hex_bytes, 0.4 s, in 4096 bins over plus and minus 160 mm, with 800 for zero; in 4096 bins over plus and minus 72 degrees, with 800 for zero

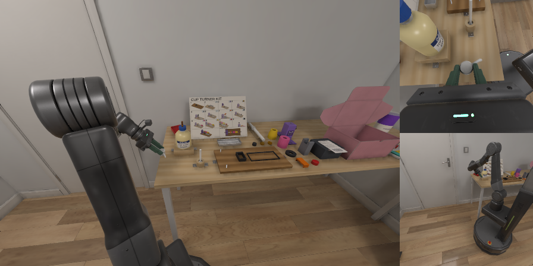R -204 434 549, 64 76 7, 12 -1 -99, 32. Head -34 31. Camera 1319, 0 51 86, 100 0 0

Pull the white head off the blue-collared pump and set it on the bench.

7957FDB1A7ED7FE7F9CD7800800
